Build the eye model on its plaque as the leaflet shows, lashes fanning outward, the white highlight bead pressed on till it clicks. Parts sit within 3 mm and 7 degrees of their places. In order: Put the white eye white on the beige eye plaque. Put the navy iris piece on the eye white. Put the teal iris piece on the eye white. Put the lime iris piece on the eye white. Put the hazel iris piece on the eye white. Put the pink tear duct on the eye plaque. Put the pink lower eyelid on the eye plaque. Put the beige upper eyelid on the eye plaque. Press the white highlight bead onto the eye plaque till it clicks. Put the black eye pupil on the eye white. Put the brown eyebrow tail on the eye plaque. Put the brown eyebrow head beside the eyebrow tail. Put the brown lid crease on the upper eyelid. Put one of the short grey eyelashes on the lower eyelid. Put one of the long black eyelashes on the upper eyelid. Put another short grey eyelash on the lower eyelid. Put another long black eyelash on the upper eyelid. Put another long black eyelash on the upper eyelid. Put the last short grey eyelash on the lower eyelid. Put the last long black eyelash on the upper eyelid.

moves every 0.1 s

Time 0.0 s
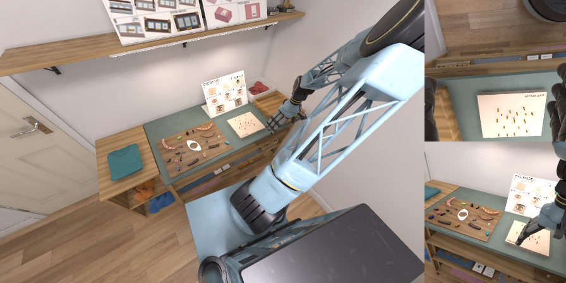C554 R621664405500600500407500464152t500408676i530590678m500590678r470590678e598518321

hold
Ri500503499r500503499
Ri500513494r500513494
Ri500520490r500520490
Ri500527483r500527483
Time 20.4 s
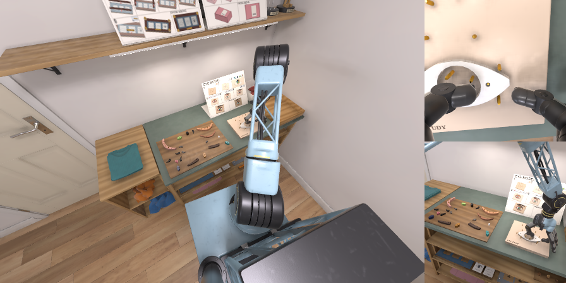C554 R594712457499600501595500531042t500465658i530606671m500530661r470606671e561560383

Ri500519487r500519487
Ri500513490r500513490
Rt500501500i500508493r500508493
hold
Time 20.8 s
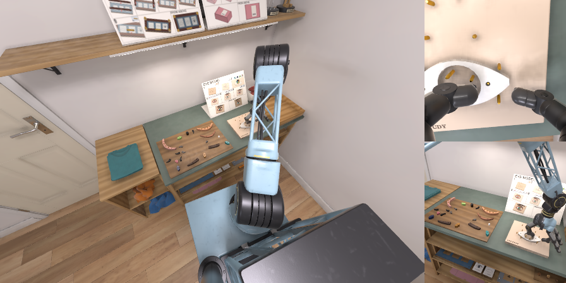C554 R594712457499600501595500531040t500467658i530622659m500530660r470622659e561560383

R500499500t500502500i500503497m500498500r500503497
R500496500t500505500m500495500
R500492499t500505500m500495500
R497487497t500505500m500495500
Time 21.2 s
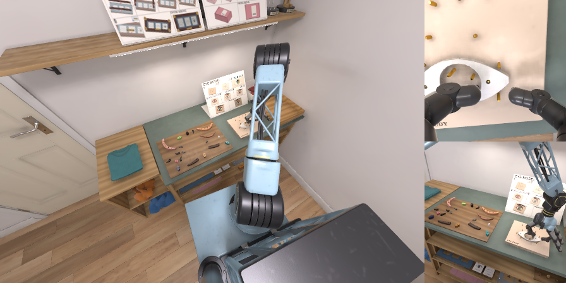C554 R594710457499600501595500531032t500471658i530624657m500526660r470624657e561559382

R492485494m500495500
R482488488t500503500m500496500
R472494480t500503500m500497500
R460499471t500504500
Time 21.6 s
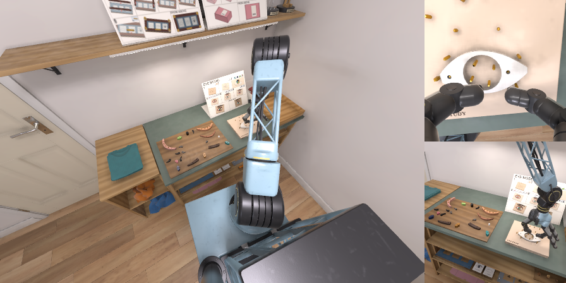C554 R585706451499600502595500530024t500474658i530624657m500522660r470624657e557552379

R452500465499499499500t500502498i500499502m500495498r500499502
R447499461t500500499i500501500m500499500r500501500
R445499460499499500500t500501499i500500501m500498499r500500501
R445500460t500501501m500502501
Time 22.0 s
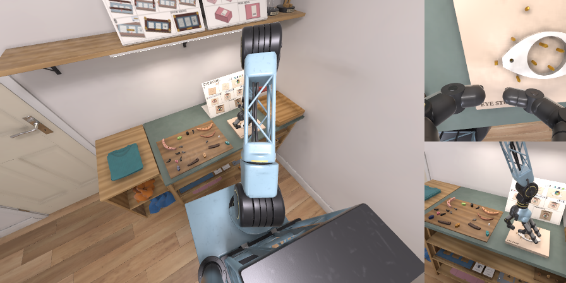C554 R565706435500600501595500531020t500476657i530625657m500519659r470625657e545543373

R446500460
R445500461499499500500t500501500
R446500460i500501499
R446500461
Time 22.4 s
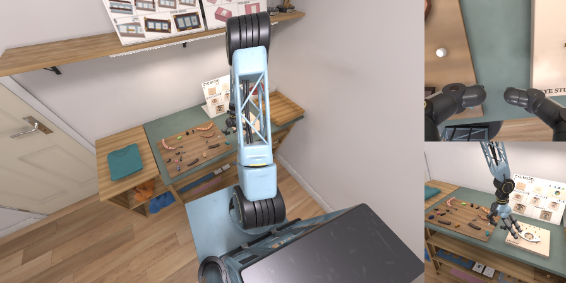C554 R543706419500600501595500532021t500477658i530624657m500521660r470624657e532536366

R446500460
R445499460499499500500
R445500460
R445500461e470491480
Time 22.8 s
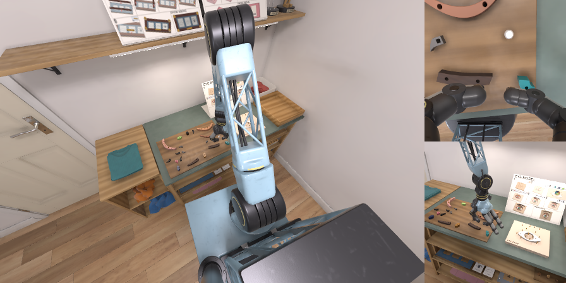C554 R521706403500600501594500533021t500477658i530625657m500521660r470624657e518531358

R446500461e470492480
R446500460499499500500e468493478
R445500460e465495476
R445500460e464496474
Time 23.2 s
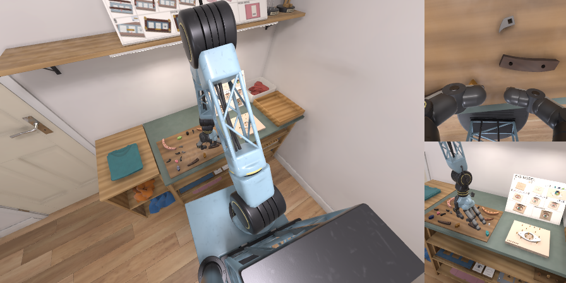C554 R499706387501600500594499534021t500477658i530625657m500521660r470624657e505528349

R446499461500499501500e463496472
R446500460e464498471
R446500460500499500500e464499470
R446500460499499500500e465500468
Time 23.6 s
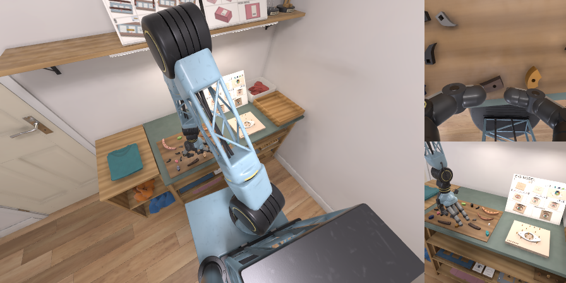C554 R477706371501600501594499535021t500477658i530625657m500521660r470624657e490528336

R446500461
R449500463
R453500466500499500500
R462502472
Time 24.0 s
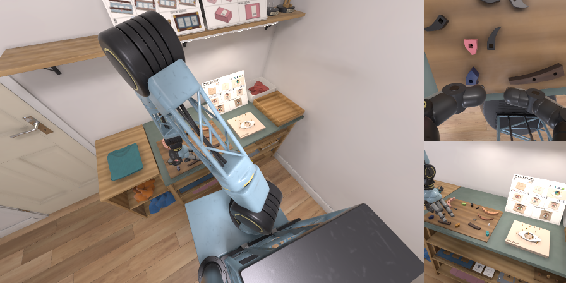C554 R457706357501600500593499536021t500477658i530625657m500521660r470624657e476528322

R473504480
R486507489
R494507496
R498505499
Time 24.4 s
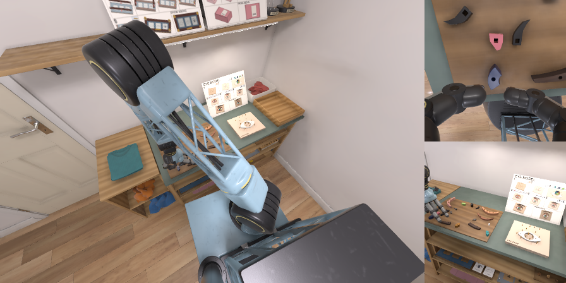C554 R451709353501600500593499536021t500477658i530625657m500521660r470624657e470531317

hold
hold
R500502500500499501500
R499504500
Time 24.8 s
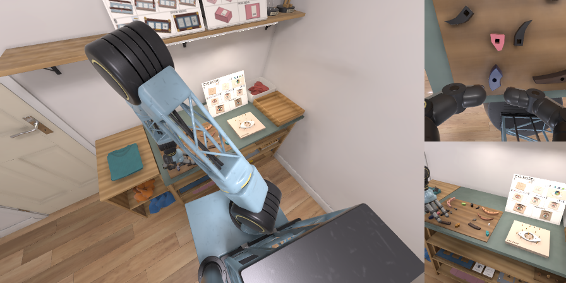C554 R451709353500600500593500536021t500477658i530625657m500521660r470624657e470531319

R499508500500498500500
R499512499
R499515499
R500514500
